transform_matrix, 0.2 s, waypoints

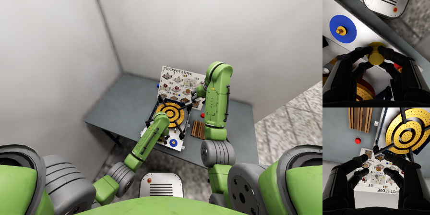R 531 -230 317, 27 -2 -96, 7 100 0, 34, tips 18 -25 146, 18 25 146, -18 25 146, -18 -25 146. L 384 -3 72, 0 -1 -100, -26 97 -1, 8, tips 21 10 143, 18 -14 145, -18 -12 145, -18 13 145. Base. Head 0 55. Camera 105 -1 842, 57 0 -82, 0 -100 0
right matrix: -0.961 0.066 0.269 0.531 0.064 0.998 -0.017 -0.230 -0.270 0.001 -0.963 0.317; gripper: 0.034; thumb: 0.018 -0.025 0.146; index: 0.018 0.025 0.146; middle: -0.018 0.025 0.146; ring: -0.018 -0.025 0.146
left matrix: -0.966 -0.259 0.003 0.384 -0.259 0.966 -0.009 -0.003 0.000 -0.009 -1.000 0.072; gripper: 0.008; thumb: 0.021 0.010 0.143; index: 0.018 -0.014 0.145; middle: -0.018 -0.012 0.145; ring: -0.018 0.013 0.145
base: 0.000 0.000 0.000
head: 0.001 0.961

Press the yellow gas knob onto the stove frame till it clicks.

right matrix: -0.960 0.066 0.271 0.531 0.064 0.998 -0.017 -0.230 -0.271 0.001 -0.962 0.317; gripper: 0.042; thumb: 0.019 -0.030 0.146; index: 0.018 0.031 0.146; middle: -0.018 0.030 0.146; ring: -0.018 -0.031 0.146
left matrix: -0.966 -0.259 -0.001 0.384 -0.259 0.966 -0.001 -0.002 0.002 -0.001 -1.000 0.074; gripper: 0.000; thumb: 0.020 -0.012 0.129; index: 0.018 0.019 0.122; middle: -0.018 0.020 0.122; ring: -0.018 -0.021 0.121
